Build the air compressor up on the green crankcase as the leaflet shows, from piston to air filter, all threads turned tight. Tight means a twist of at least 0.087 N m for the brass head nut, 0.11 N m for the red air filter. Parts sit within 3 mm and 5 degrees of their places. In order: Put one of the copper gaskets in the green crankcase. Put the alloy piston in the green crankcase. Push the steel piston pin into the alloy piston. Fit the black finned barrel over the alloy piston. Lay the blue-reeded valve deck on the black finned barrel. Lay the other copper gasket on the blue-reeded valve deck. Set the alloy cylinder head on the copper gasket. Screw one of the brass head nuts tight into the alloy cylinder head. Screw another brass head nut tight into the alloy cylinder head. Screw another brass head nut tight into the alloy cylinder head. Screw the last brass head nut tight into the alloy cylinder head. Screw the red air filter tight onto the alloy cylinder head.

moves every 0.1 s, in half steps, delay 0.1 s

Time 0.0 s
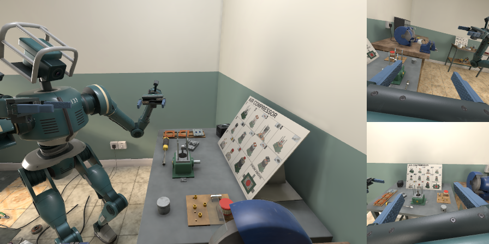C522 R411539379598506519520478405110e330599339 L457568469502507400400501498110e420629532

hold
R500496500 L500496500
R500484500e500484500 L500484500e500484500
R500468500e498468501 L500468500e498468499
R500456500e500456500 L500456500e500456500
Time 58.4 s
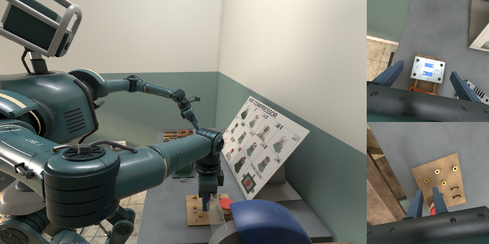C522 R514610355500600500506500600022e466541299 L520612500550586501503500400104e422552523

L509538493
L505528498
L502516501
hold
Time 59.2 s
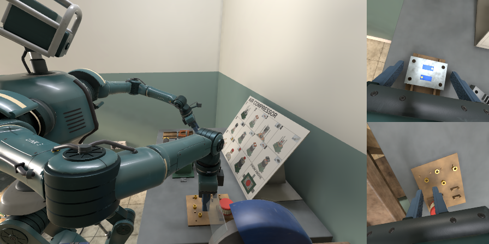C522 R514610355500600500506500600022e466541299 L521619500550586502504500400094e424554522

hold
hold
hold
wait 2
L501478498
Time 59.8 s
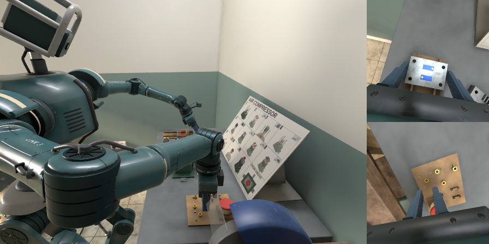C522 R514610355500600500506500600022e466541299 L521619500550586502504500400084e424554522

L500454496
L496426488
L488414476
L480414458
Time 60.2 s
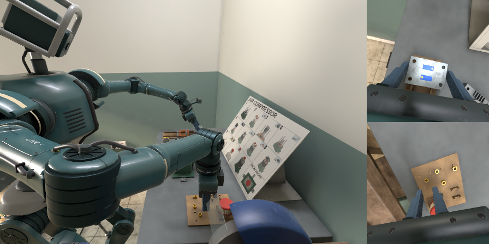C522 R514610355500600500506500600022e466541299 L521608498550586502504500400084e423550523

L472422440
L465432426e502478501
L460438417e510476497
L457444412
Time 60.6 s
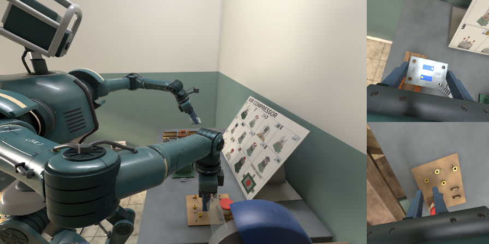C522 R514610355500600500506500600022e466541299 L515594487550586502504500400084e423547524

L458448410
L459450408
L456456405
L456464405
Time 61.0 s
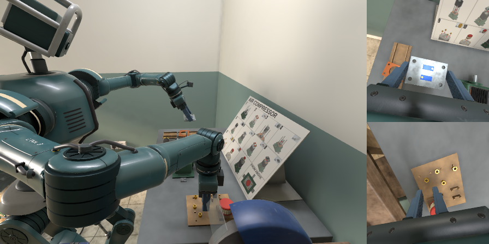C522 R514610355500600500506500600022e466541299 L505581466550586502504500400084e430543520

L456472405
L455480403498502499500
L453486402e562486451
L451492401e567482440
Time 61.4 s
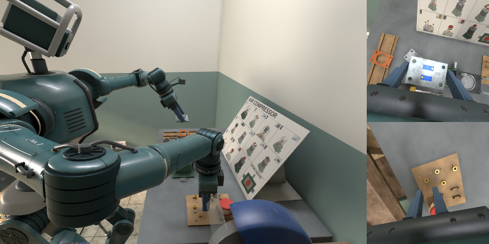C522 R514610355500600500506500600022e466541299 L496576448550586502504500400084e439542515

L450498398
L454502404
L456500410
L465502430
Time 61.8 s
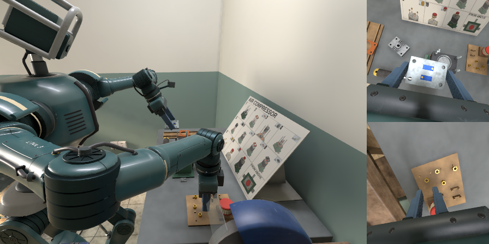C522 R514610355500600500506500600022e466542299 L486576427550586502503500400084e453539500

L478502453e528482455
L488500476
hold
hold
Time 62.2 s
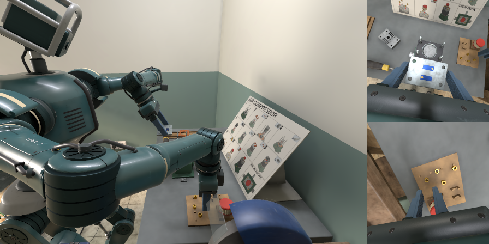C522 R514610355500600500506500600022e466541299 L480576416550586502503500400084e460536490

hold
L523500501
L548502504
L567504505500498500500
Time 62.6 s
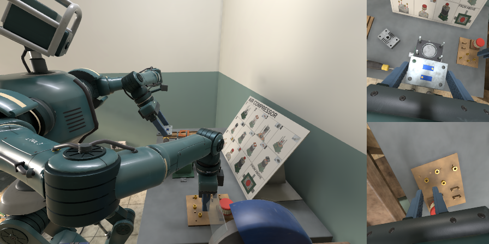C522 R514610355500600500506500600022e466541299 L482576416550586501503500400084e460536490

L573504505
L557506503
L536508501
L517512500
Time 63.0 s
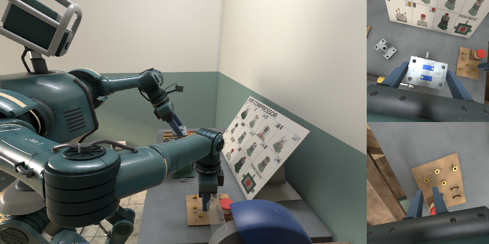C522 R514610355500600500506500600022e466541299 L497578417550587502504500400084e460538490

L503516499
L498516499
L500518500
L500528500
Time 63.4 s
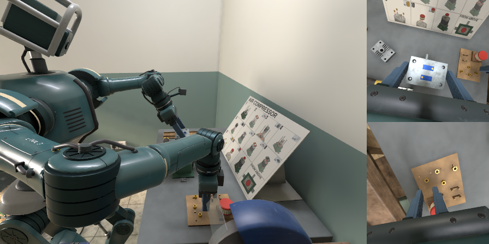C522 R514610355500600500506500600022e466541299 L498581417550586502504500400084e460540490

L499538502
L500534500
L498524499
L498512499
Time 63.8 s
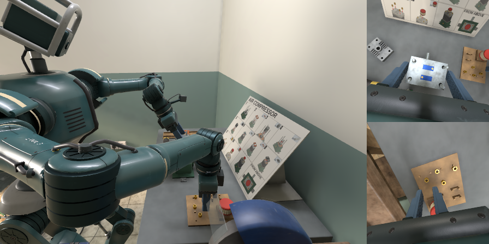C522 R514610355500600500506500600022e466541299 L498588417550586502504500400084e460544490

hold
L500502500
hold
L500500500
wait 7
L500498500500500500515
L500500500
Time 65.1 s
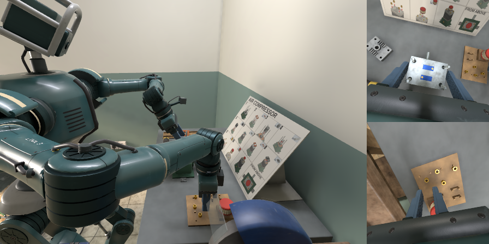C522 R514610355500600500506500600022e466541299 L498589417550586502504500400084e460544490

hold
hold
hold
L497488501
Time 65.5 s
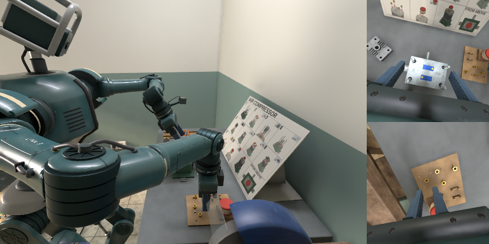C522 R514610355500600500506500600022e466541299 L498589417550586502504500400099e460544490

L493468502
L490448509
L487436521500502500505
L490438541
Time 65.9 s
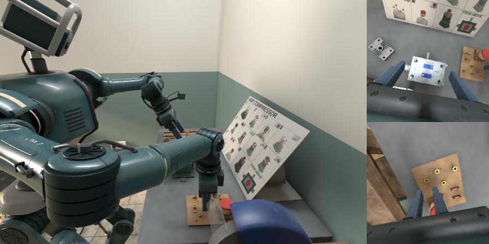C522 R514610355500600500506500600022e466541299 L496581418550586502504500400099e459540493

L493454562500502500500
L498472581502504501500
L502488598502506501500
L503502607500506500500
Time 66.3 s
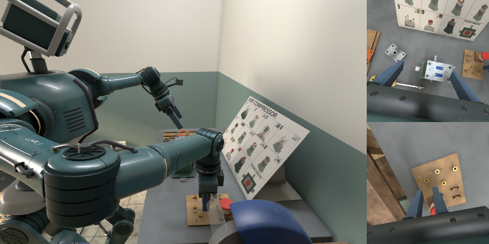C522 R514610355500600500506500600022e466541299 L495572433551586501501500400104e448538507

L504512609500506500500
L506520605499506502500e408512565
L505530603499506502500e407510556
L503540600500504500500
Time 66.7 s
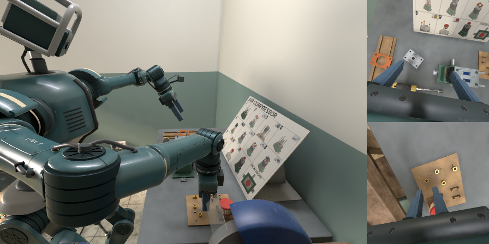C522 R514610355500600500506500600022e466541299 L496575453550586498497500400104e433541519

L502548598502504501500
L504556594502506501500
L504564592500506500500
L503566591500506500500
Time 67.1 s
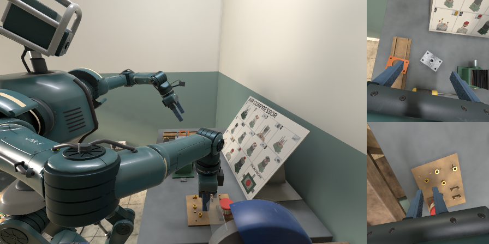C522 R514610355500600500506500600022e466541299 L497586476550587496492500400104e411544528

L501566591500506500500
L502566582500506500500
L503568570
L502562548502502501500
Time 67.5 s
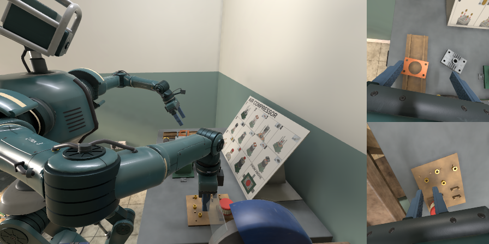C522 R514610355500600500506500600022e466541299 L498600494550587493488499401104e402545529

L500550526502502501500
L499530508
hold
hold
